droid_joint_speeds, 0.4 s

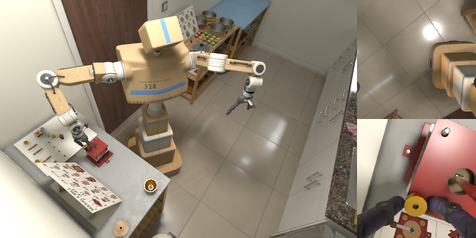R joints -13 100 -22 115 -54 -5 59, 210 -521 144, 0 0 -100, 59 81 0, 27, tips 0 -22 146, 0 22 147. L joints 126 -13 104 91 84 34 -76, 385 414 402, 0 0 -100, 0 -100 0, 126, tips 0 75 146, 0 -74 147. Torso joints 643. Base. Camera 955 -293 1305, -54 29 -79, 34 93 10

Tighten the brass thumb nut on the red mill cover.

[-0.21, 0.17, 0.01, 0.03, 0.27, 0.05, -2.16, 0.78, 0.000, 0.000, 0.000, 0.000, 0.000, 0.000, 0.00, 0.00, 0.00, 0.00, 0.00, 0.00, 0.00, 0.00, 0.000, 0.000, 0.000, 0.000, 0.000, 0.000, 0.000, 0.000, 0.000, 0.000]
